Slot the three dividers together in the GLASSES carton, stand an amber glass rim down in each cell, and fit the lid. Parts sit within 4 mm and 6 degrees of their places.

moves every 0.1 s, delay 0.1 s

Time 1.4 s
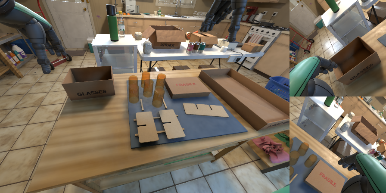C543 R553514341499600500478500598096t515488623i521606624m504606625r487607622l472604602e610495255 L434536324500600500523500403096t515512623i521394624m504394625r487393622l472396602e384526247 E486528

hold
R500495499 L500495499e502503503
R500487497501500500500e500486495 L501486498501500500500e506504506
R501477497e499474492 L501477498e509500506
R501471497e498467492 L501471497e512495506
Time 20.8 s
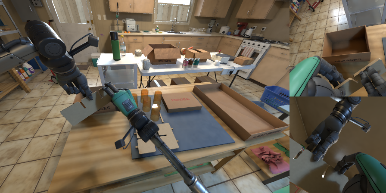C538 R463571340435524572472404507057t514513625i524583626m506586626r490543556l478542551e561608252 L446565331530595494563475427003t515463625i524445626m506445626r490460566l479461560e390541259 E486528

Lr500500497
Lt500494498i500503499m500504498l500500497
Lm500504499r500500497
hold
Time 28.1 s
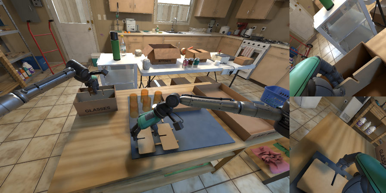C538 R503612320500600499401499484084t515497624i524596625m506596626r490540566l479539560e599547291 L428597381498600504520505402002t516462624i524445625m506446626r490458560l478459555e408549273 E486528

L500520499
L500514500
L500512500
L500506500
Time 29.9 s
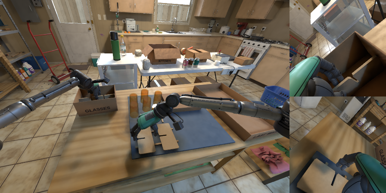C538 R503612320500600499401499484084t515497624i524596625m506596626r490540566l479539560e599547291 L427604381498600505521505402016t515469625i524438625m506438626r490458562l478460557e409553273 E486528

Lr500500502
L500496500r500500502
L500489500l501501501
L500479500r500501501
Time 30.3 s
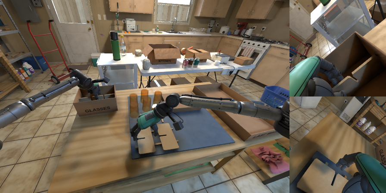C538 R503612320500600499401499484084t515497624i524596625m506596626r490540566l479539560e599547291 L427603381498600505521505402016t516469625i524438625m506438626r490458565l478460558e409552273 E486528

L500471499r500501501e495485501
L501468499l500501501
L500469500
L500474500
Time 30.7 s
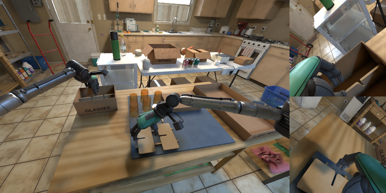C538 R503612320500600499401499484084t515497624i524596625m506596626r490540566l479539560e599547291 L428591381498600505521505402016t516469625i524438625m506438626r490459566l479461560e408546273 E486528

L500481500
L500489500
L500495500
hold
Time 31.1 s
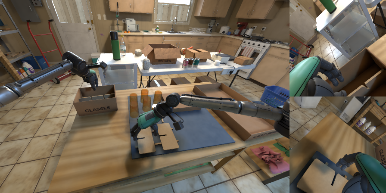C538 R503612320500600499401499484084t515497624i524596625m506596626r490540566l479539560e599547291 L427585381498600505521505402016t516469625i524438625m506438626r490459566l478461560e408544273 E486528

hold
R500500500
R500504500501501500500
R499509500502501499500
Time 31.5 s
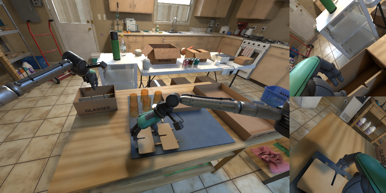C538 R503613320499600499401499484084t515497624i524596625m506596626r490540566l479539560e599547290 L428585381498600505521505402016t516469625i524438625m506438626r490459566l478461560e408544273 E486528

R500512500
R500511501
hold
R500502500
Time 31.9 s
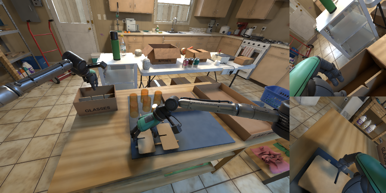C538 R503617320500600500401500485084t515497624i524596625m506596626r490540566l479539560e599549291 L428585381498600505521505402016t516469625i524438625m506438626r490459566l478461560e408544273 E486528

hold
Rt500505500i500495500m500496500
hold
Rt500505500i500495500m500495500
Rt500505500i500495500m500495500
Rt500505500i500495500m500495500
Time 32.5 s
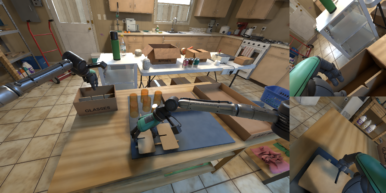C538 R503617320500600500401500485075t515502624i524592625m506592626r490540566l479539560e599549291 L428585381498600505521505402016t516469625i524438625m506438626r490459566l478461560e408544273 E486528

Rt500501500i500499500m500500499
Rt500506500i500498500m500499499
Rt500511501i500496501m500497500r500500497l500500498
Rt501513500i500494500m500494500l501500497
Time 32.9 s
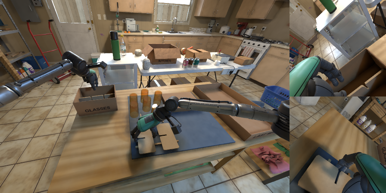C538 R503617320500600500401500485072t515503624i524590625m506591625r490540566l479539560e599549291 L428585381498600505521505402016t516469625i524438625m506438626r490459566l478461560e408544273 E486528

Rr500500497
Ri499493500m500493499r500500497l501501497
Rr500500497
Rt500512500r500500497l500500498
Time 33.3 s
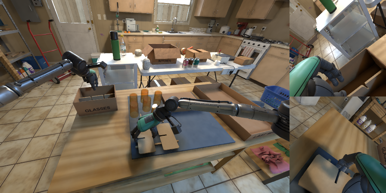C538 R503617320500600500401501485071t515504624i524590625m507590625r490540562l479539556e599549291 L428585381498600505521505402016t516469625i524438625m506438626r490459566l478461560e408544273 E486528

Rm500495500r500500497l500500498
hold
R500498499r500501498l500501498 Lt499501500i500499500m500499500
R500491499 L500499498500498500500
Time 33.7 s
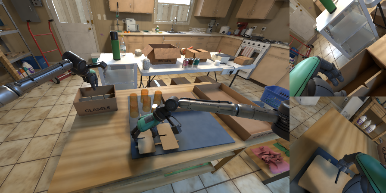C538 R503617320500600500401501485071t515504624i523590625m507590625r491540559l479540553e599549291 L428585381498600505521505402016t516469625i524437625m506438626r490459566l478461560e408544273 E486528

R499481500500501500500 L500498496500496499500
R496473501498505499500r499501498l500501499e500488502 L500496494499494498500
R492470503495510498500e496488505 L500494493499492496500
R489476503492514498500e493489507 L500493491498490495500
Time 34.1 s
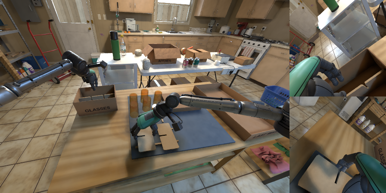C538 R502611320501600500401501487071t515504624i523590625m507590625r490541557l479541552e599547291 L428585379499600504525504403018t515470625i524437626m506437626r490459566l478461560e407544273 E486528

R487484504491517497500r500502499l500500499 L500493490498488495500
R486490504491518497500 L501492489497487495500
R486491504491518497500 L501491489497487495500
R487491504492518497500 L500492488497487495500
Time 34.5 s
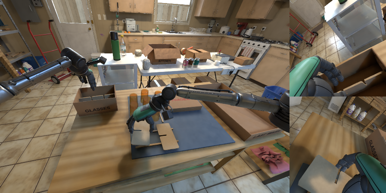C538 R497603322503599486401505512071t515504624i523590625m507590625r490543556l478541551e595543295 L428582375506600501543498409018t515470625i524437626m506437626r490459566l478461560e405543272 E486528

R487491504492519497500 L500492488498487495500
R486492504491519497500 L500492488498486495500
R486492505491518497500 L500492489497487494500
R487492504491518497500 L500492489497487494500
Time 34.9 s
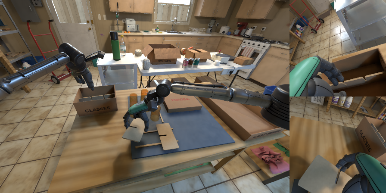C538 R491599323502596473407512536071t515504624i523590625m507590625r490543556l478541551e590541298 L428579370513599500558492419018t515470625i524437626m506437626r490459566l478461560e404542271 E486528

R488492504491518497500 L500492488497487495500e497494498
R487491504491519497500 L501492488498487495500
R487491504492518497500e487491507 L500492488497487495500
R487492504492518497500e487490507 L500493488497487494500
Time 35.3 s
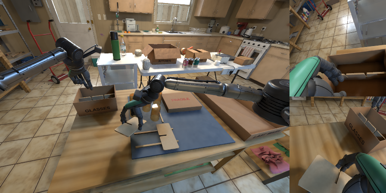C538 R486596324497592461420521556071t515504624i523590625m507590625r490543556l478541551e585539301 L429576366521598500571485431018t515470625i524437626m506437626r490459566l478461560e403541270 E486528

R487492504491518497500 L500492488497487494500
R487492504491519497500 L500493488498487495500
R487491504491518497500 L500491488498487495500
R488491503492518497500 L501492488497487495500
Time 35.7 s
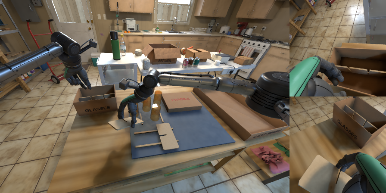C538 R480592326489587452438532571071t515504624i523590625m507590625r490543556l478541551e580536303 L429572361528596501581477446018t515470625i524437626m506437626r490459566l478461560e402540269 E486528

R488492503491518497500 L501492488497487494500
R488492503491518497500 L501493488497487495500
R488492503491518497500 L500493488497486495500
R487492503492518497500 L500492488497486494500
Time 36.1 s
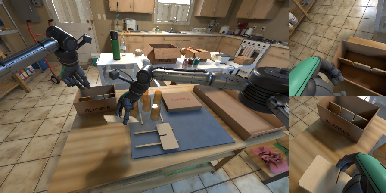C538 R475589327481582445456543579071t515504624i523590625m507590625r490543556l478541551e576534305 L429569357534594504587470461018t515470625i524437626m506437626r490459566l478461560e401540269 E486528

R487492503491519497500e487491503 L500492487498487494500
R488492503491519497500 L500492487498487495500
R488491503491518497500 L501492488497487495500e497496497
R488492503491518497500 L501493488497487494500e496493498
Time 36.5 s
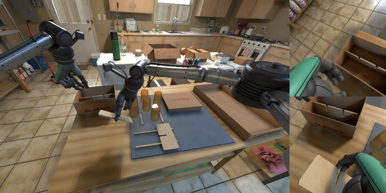C538 R469586328468575442482555581071t515504624i523590625m507590625r490543556l478541551e569531307 L430566351541591508590461481018t515470625i524437626m506437626r490459566l478461560e400540268 E486528

R488491503491518497500 L500492488497487494500e493490495
R488492502491518497500 L500492488498487495500e493489494
R487492502492518497500 L500492488498487495500e493488494
R487491502492518497500 L501492487497487495500e493488493
